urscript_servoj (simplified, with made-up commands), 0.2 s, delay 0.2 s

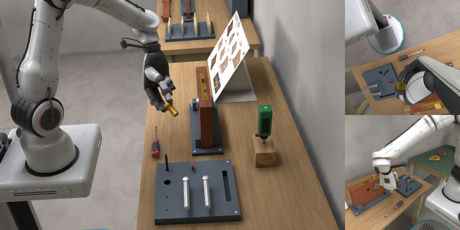R joints -52 20 109 -49 80 -80, 427 225 232, 44 -79 -43, -30 32 -90, 26, tips 21 43 176, 34 91 178, 8 91 178, -14 61 80, -31 59 72. Torso joints 567. Base. Camera 504 -978 1021, -4 82 -57, 100 0 -8
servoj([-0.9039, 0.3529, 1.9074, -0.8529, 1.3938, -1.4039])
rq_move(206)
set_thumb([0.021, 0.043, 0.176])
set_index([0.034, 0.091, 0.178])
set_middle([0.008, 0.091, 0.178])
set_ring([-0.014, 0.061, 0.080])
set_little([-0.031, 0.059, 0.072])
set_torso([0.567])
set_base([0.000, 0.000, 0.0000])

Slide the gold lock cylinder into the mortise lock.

servoj([-1.1338, 0.6560, 1.7156, -1.1766, 1.6381, -1.6080])
rq_move(234)
set_thumb([0.023, 0.058, 0.172])
set_index([0.033, 0.083, 0.176])
set_middle([0.008, 0.082, 0.175])
